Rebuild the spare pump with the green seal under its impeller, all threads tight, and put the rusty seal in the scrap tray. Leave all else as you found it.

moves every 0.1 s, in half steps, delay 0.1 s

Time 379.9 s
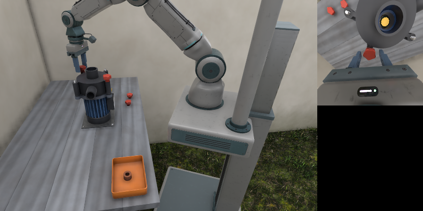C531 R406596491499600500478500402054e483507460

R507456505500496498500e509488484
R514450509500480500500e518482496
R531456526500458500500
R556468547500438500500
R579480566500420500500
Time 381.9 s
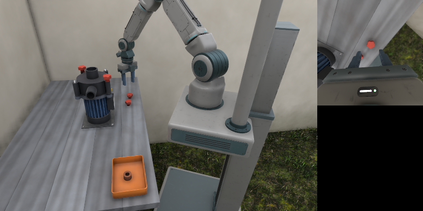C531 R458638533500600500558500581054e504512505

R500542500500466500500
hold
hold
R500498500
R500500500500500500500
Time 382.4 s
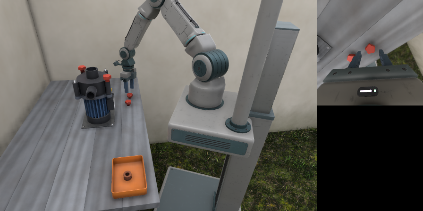C531 R458645533500600500541500591054e503516508

hold
hold
R500516500
R498532502
R498546500
R500544500
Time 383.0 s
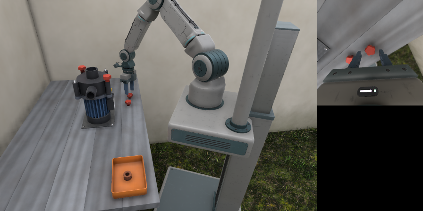C531 R457651534500600499540501591054e501520510

R500538500
R500526502
R500516500
hold
hold
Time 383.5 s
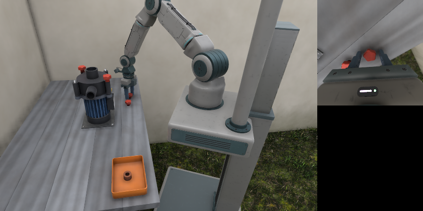C531 R457657534500600500540500591054e499524511

hold
hold
hold
R502500498500500500473
hold
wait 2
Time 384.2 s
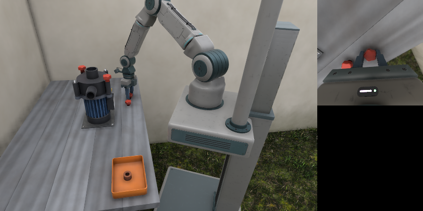C531 R458657533500600500540500591036e499524511

R500494500500498500500
R500474500500490500500
R500448500500476500500
R498418498500448500500
R497396495500422502500
R491378490500400502500
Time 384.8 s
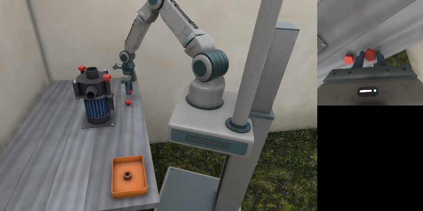C531 R457645533500600500516500599036e507514509

R488368482500392500500
R482366473500386500500
R475370465500386500500e558456483
R468376452500386500500e545464483
R460382441500386500500
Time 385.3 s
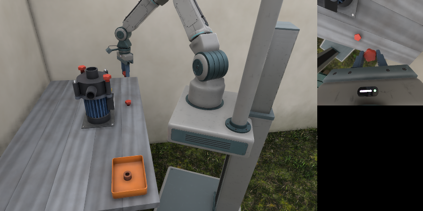C531 R453612527500600500429500570036e522501505

R451394429500384500500
R444406418500384500500
R436422408500386500500
R432436399500386500500
R428452393500386500500
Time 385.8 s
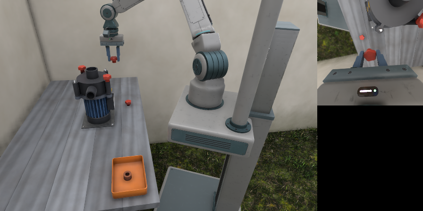C531 R440588507500600500402500478036e521499501

R426464390498386500500e440534506
R423478386498386500500e427544504
R423488386500386500500e417550496
R423498388500388502500
R428508393500394502500
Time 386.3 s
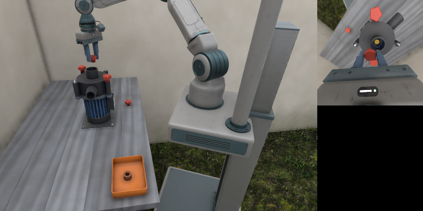C531 R421581479501600501466501406036e502509500

R438522410498408500500
R451530429498422500500
R469536456500442500500
R486534476500458502500e474544512
R496522493500478502500e486536520
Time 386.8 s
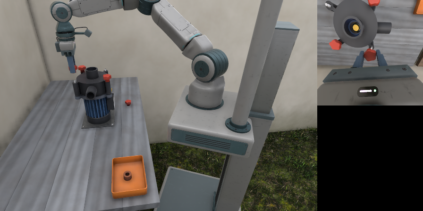C531 R408587460501600501534500406036e488521496

Re495520513
hold
hold
R500500500
hold
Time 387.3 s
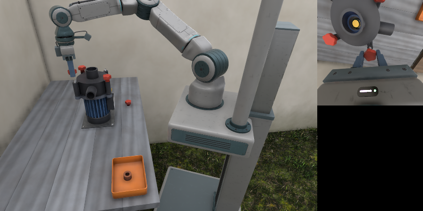C531 R408589460500600501540501408036e487523498

hold
R500508498
R500516498
R500522500
R500522500
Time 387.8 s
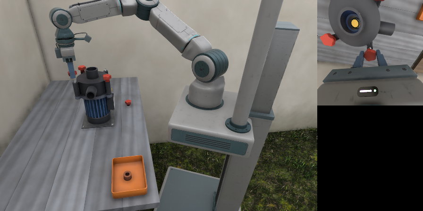C531 R408592459500600501539501408036e487524498

R500522500
R500520500
R500514500
hold
hold
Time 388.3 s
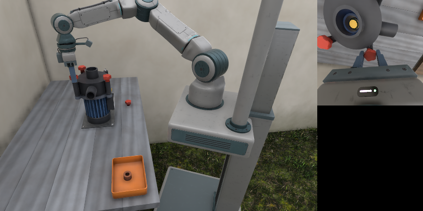C531 R408596460500600501539501408036e486526499

R498502498
R498504498
R498506498
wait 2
R498506498498548500500
R498506498498596500500
R498506498500622500500e503474479
R497506497500624500500
